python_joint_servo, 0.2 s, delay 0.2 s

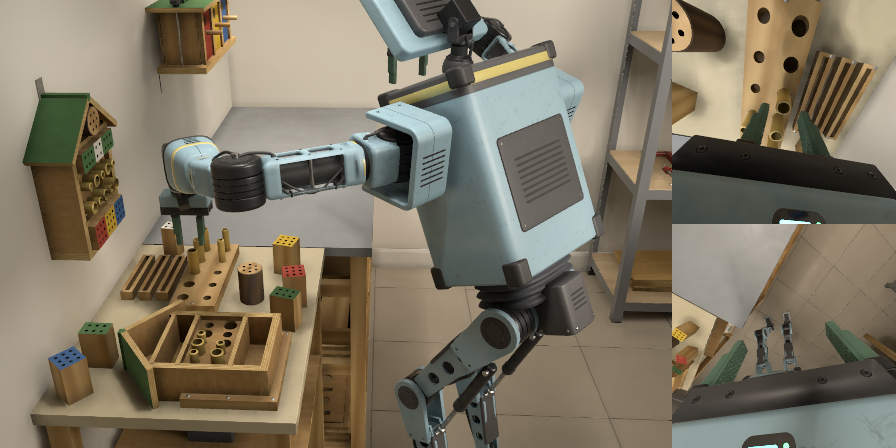R joints 131 37 -66 109 -65 116 -99, 399 -166 1175, 0 0 -100, 0 -100 0, 110. L joints 119 77 -102 93 -90 82 -31, 465 514 898, -1 0 -100, 73 68 0, 41. Torso joints 419. Base. Camera -837 1251 1665, 66 -61 -45, -68 -73 -1
right.servo_j([2.283, 0.643, -1.155, 1.911, -1.138, 2.018, -1.728])
right.gripper.move(0.110)
left.servo_j([2.074, 1.337, -1.777, 1.620, -1.565, 1.428, -0.537])
left.gripper.move(0.041)
torso.move(0.419)
base.move(0.000, 0.000, 0.000)

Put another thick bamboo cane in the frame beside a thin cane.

left.servo_j([2.027, 1.326, -1.790, 1.614, -1.586, 1.372, -0.527])
